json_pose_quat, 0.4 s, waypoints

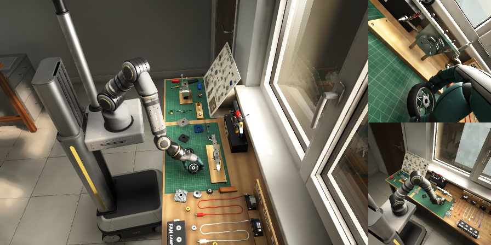R 383 -296 38, 10 -8 -99, 95 -28 12, 51, tips 12 9 105, 20 72 106, 5 72 105. Base. Camera 256 -1003 998, 10 72 -68, 98 -18 -5
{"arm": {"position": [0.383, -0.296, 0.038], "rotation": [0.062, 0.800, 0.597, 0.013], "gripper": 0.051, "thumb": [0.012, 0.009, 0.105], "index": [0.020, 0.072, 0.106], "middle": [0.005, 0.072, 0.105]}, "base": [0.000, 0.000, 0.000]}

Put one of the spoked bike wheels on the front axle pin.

{"arm": {"position": [0.399, -0.308, 0.047], "rotation": [-0.003, 0.900, 0.380, 0.214], "gripper": 0.036, "thumb": [0.014, 0.030, 0.101], "index": [0.019, 0.060, 0.105], "middle": [0.005, 0.061, 0.103]}}
